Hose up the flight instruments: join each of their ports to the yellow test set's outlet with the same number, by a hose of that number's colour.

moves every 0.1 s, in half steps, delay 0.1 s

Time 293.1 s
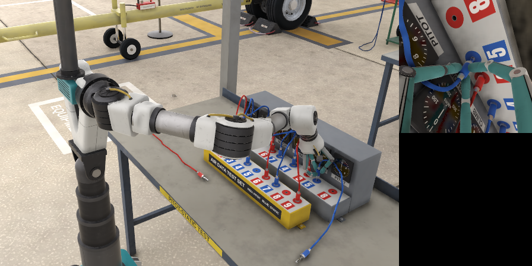C530 R609727579534590528410522538011t500487698i510505699m490506699e521641494

R497522501t500520492i474486487m526485487
R499522502t500522491i472484486m529483485
hold
R496512503
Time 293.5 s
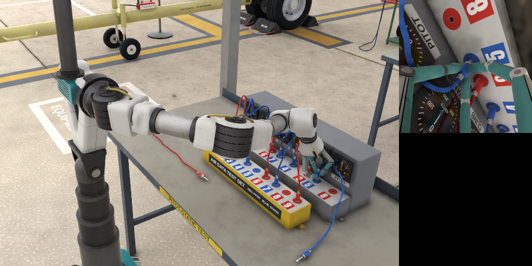C530 R609729579534590528410522538010t500487698i509505698m490505699e521642495

hold
hold
R498512504
R498518504t500525490i469483484m532482483
R498524504t500526490i468482484m533482483
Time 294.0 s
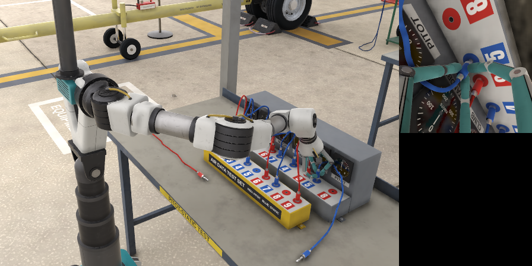C530 R609729579534590528410522538010t500487698i509505698m490505699e521642495

R498534504m534482482
R500544504i468482484
R500550504
R502554505
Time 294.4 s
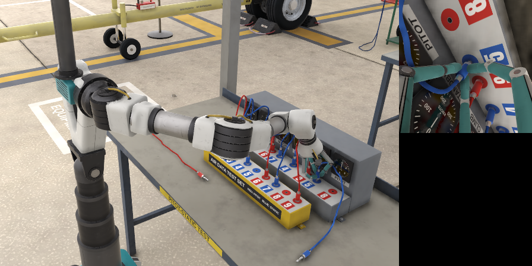C530 R609731579535590528410522539010t500487698i508504697m490505699e521643495

hold
hold
R502518505
R500504504
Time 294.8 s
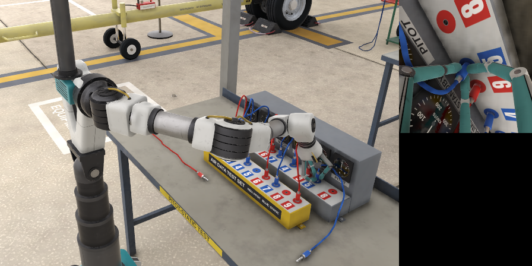C530 R609733579535589528411523539009t500486698i508504697m490505699e522644496

R500502504
hold
hold
hold
